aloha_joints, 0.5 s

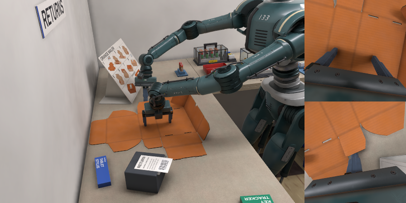R joints 78 28 -102 54 103 -58 -58, 609 -196 36, 11 24 -96, 98 -18 7, 0. L joints 68 11 -88 48 97 -60 -60, 574 19 18, 0 -42 -91, -100 -1 0, 104. Torso joints 447. Base. Camera 674 1203 681, -6 -90 -43, -99 11 -8
[1.195, 0.195, -1.531, 0.835, 1.698, -1.056, -1.045, 0.95, 1.365, 0.483, -1.787, 0.937, 1.805, -1.006, -1.018, 0.00, 0.447, 0.000, 0.000, 0.000]

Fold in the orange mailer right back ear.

[1.174, 0.183, -1.540, 0.823, 1.688, -1.032, -1.055, 0.95, 1.424, 0.427, -1.813, 0.990, 1.808, -1.011, -0.992, 0.00, 0.447, 0.000, 0.000, 0.001]
